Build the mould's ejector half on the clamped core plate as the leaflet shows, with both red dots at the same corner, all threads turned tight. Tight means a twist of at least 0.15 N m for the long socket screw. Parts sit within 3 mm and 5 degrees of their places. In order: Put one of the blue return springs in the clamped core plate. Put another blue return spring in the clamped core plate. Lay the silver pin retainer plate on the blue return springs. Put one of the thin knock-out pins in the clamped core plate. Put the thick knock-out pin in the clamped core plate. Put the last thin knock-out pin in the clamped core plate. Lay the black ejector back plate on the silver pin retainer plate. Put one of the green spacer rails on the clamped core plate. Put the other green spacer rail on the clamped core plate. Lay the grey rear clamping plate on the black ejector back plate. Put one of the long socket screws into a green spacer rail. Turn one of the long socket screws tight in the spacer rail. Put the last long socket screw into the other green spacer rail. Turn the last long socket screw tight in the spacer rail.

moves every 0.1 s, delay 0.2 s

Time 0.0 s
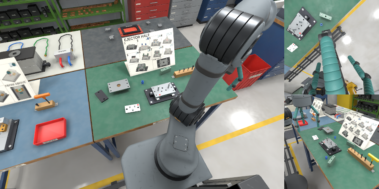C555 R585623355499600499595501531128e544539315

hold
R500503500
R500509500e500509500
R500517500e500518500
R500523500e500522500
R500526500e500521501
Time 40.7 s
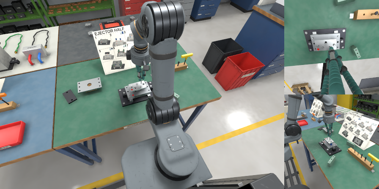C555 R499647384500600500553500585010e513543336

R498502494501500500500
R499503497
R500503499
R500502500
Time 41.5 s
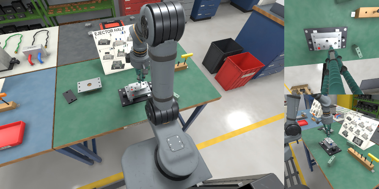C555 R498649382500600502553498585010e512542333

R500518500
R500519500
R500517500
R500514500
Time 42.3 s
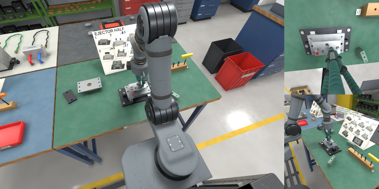C555 R498661382500600502553498585010e510545340

R500500500500500500510
R500500500500500500508
hold
hold
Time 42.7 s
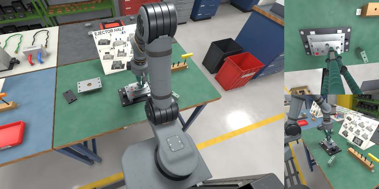C555 R498662382500600502553498585013e510545341

R500499500
R500494500
R500487501
R503479503500501500500
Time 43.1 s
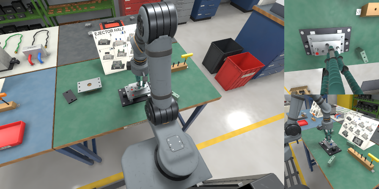C555 R498661381500600502553498585018e510545341

R507474508500502500503
R514477517500504500500
R522484526499506500504
R529493536499508500500
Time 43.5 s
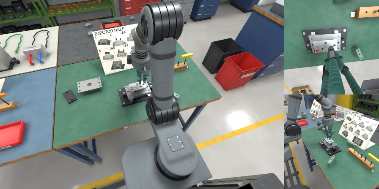C555 R500651384500600503555498583021e512543336

R534501542499509500500
R535508543500509500500
R535511542500508500504
R534514541500507500500
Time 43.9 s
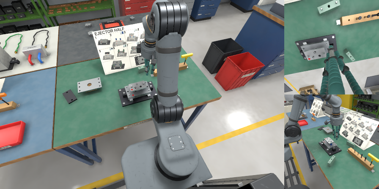C555 R511649398500600501563499577023e518547346

R533516541501507500500
R533518541501508500500
R532519540501507500500
R528518535501506500500
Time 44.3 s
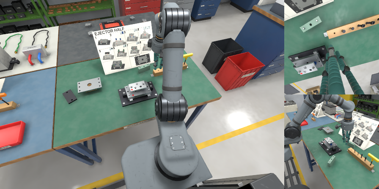C555 R526655416500600499572500569027e527557362

R522515528502505500500
R513509517
R506504508
hold
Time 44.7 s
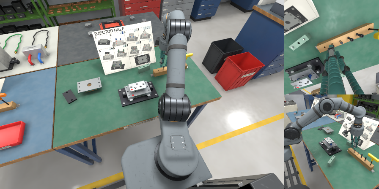C555 R539663431500600499579501562027e534571375

R500500502
hold
hold
hold
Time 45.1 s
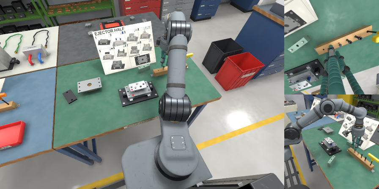C555 R540663433500600500579500562027e536573376

R500505500
R500511501
R500514501
R500513501
R500509500
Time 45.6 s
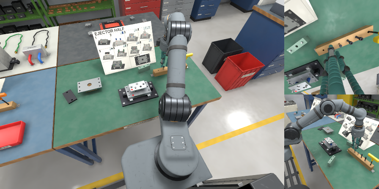C555 R540665433500600500579500562027e536574377

R500506500
hold
hold
hold
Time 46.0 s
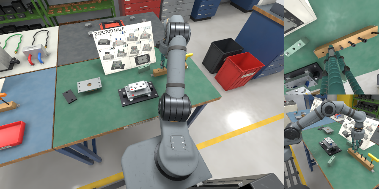C555 R540670433500600500579500562027e536576378

R500500500500500500481
hold
hold
hold
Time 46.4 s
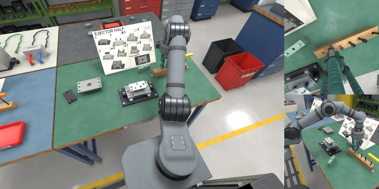C555 R540670433500600500579500562023e536576378

hold
hold
hold
R500500500500500500495
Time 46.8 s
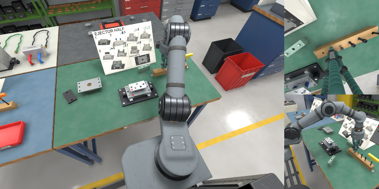C555 R540670433500600500579500562013e536576378

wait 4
R500496500
R500492500
R500485500
R500479500
R500475499
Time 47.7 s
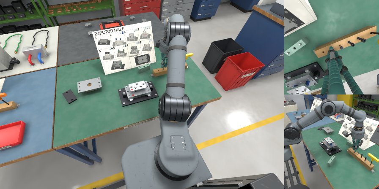C555 R540668433500600501579500562012e536575377

R498474497
R492476491
R484480483
R473483473
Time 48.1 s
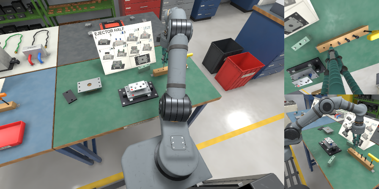C555 R539657432500600501579500562012e535571375

R466485465
R462488461
R462491460
R462493460
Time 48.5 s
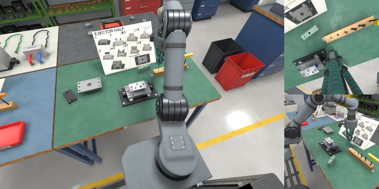C555 R527649420500600502579499562012e529559364

R462495460
R461497460
R462499461
R467501466
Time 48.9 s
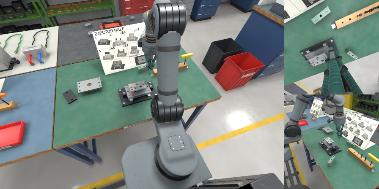C555 R510647402500600501579499562012e519549350

R474502473
R484502484e489497490
R493501493499500501500e493499496
R497501498e498500499
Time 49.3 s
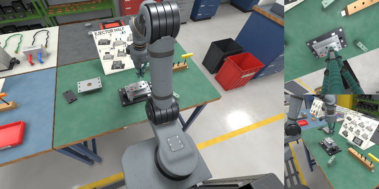C555 R498647390501600501579499562012e511544339

hold
hold
hold
R500500500
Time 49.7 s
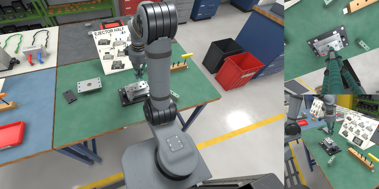C555 R496647388500600500579500562012e509544338

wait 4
R496500498502500500500
R492500497503500500500
R490500496503500499500
R492502497503500499500
R496503499
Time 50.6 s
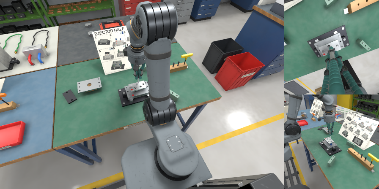C555 R494648387500600503579499562012e509544336

R499503500
hold
R500502500
R500504499
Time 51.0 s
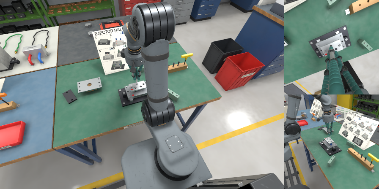C555 R492649386501600505579496562012e507543335

R500508499
R500513500
R500518501
R500519500
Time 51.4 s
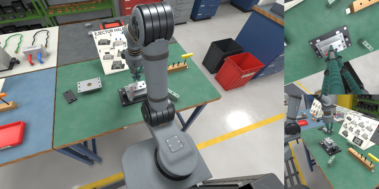C555 R492651386501600505579496562012e507544336

R500517500
R500514500
R500511500
R500506500
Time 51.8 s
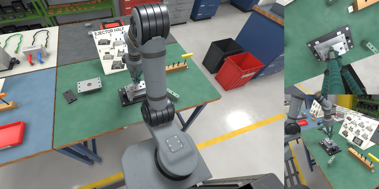C555 R492659386501600505579496562012e505546340

hold
hold
R500500500500500500510
R500500500500500500508
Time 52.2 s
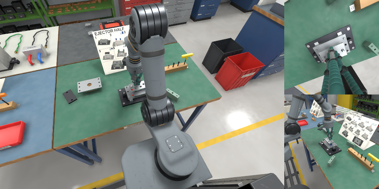C555 R492662386501600505579496562012e504547342

hold
hold
R500499500
R500494500
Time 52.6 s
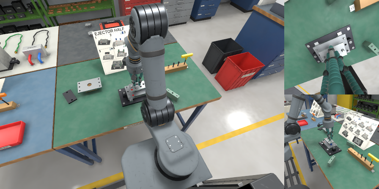C555 R492662386501600505579496562021e504547342

R501489501
R506487504
R512488511499502500500
R524491522499503500500
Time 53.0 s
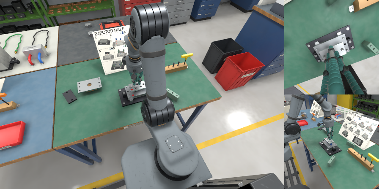C555 R492660386500600506579496562021e505546340

R535495531499503500503
R542499535499504501500
R544502537499504501500
R544504538499504500500
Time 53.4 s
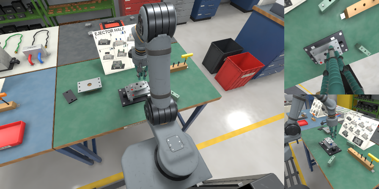C555 R502655395501600504581497559022e512547345

R543506539499504500500
R543507538500504500500
R544508538500504500500
R544509538500503500503
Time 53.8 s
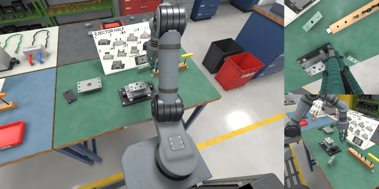C555 R521656412500600501584500554024e523555359

R542510537501503500503
R537510533501503499503
R530509527501502499500
R518506517501501500500
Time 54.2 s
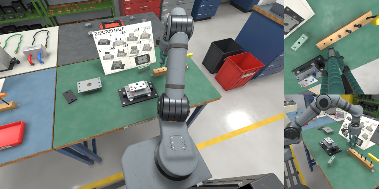C555 R540660428499600500587501549027e535568372

R508503509
R502500504
hold
R500500501
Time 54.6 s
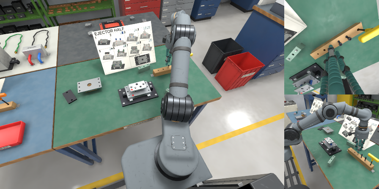C555 R549663435499600499588501547027e542579378

hold
hold
hold
R500505500
R500511500
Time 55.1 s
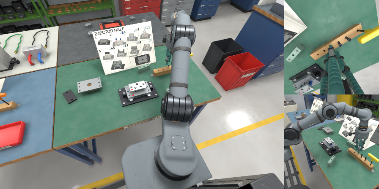C555 R549663436500600500588500547027e542579379

R500513500
R500512500
R500509500
R501506500
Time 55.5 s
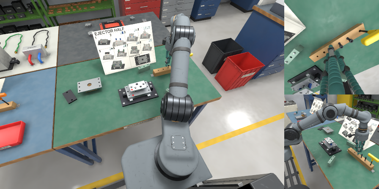C555 R549667436500600500588500547027e542580379

R500503500
hold
hold
R500500500500500500480
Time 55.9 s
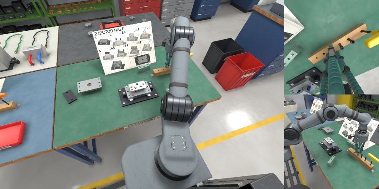C555 R549670436500600500588500547027e542581379

hold
hold
hold
hold
hold
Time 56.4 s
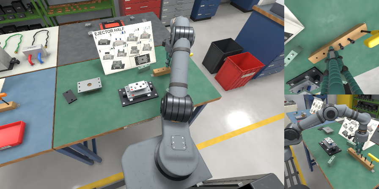C555 R549670436500600500588500547016e542581379

R500500500500500500495
hold
hold
hold
hold
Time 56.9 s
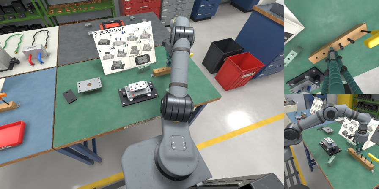C555 R549670436500600500588500547010e542581379

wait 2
R500496500
R500492500
R500484500
R500477500
